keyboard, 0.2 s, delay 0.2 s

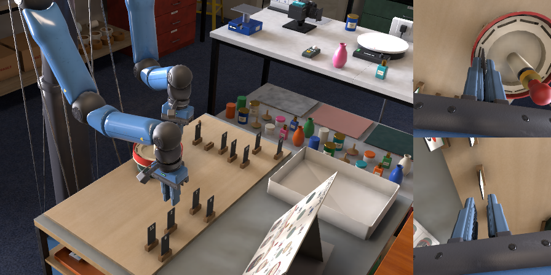R -48 925 1111, 6 99 8, -80 0 60, 19. L -51 918 1410, -3 100 -9, -93 1 37, 6. Base. Camera 1066, 3 54 84, 100 -6 0

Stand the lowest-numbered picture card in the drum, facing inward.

L> d3 f1 s1 x6
